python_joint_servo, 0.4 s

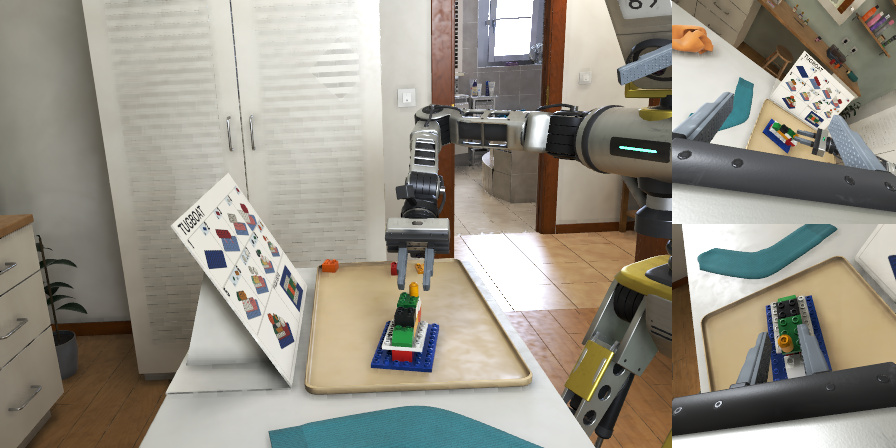R joints 98 57 -114 115 -102 21 10, 483 -106 907, 46 64 -62, 81 -58 0, 32. L joints 31 90 22 138 -83 63 61, 360 232 1216, 84 -41 -36, -25 -87 42, 110. Torso joints 356. Base. Camera 935 713 1263, -35 -90 -26, -93 37 -5
right.servo_j([1.707, 0.993, -1.995, 2.014, -1.779, 0.358, 0.176])
right.gripper.move(0.032)
left.servo_j([0.545, 1.571, 0.382, 2.414, -1.444, 1.099, 1.056])
left.gripper.move(0.110)
torso.move(0.356)
base.move(0.000, 0.000, 0.000)

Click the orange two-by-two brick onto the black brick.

right.servo_j([1.776, 1.089, -1.973, 2.080, -1.849, 0.455, 0.328])
right.gripper.move(0.054)
left.servo_j([0.544, 1.549, 0.382, 2.423, -1.459, 1.114, 1.059])
torso.move(0.359)
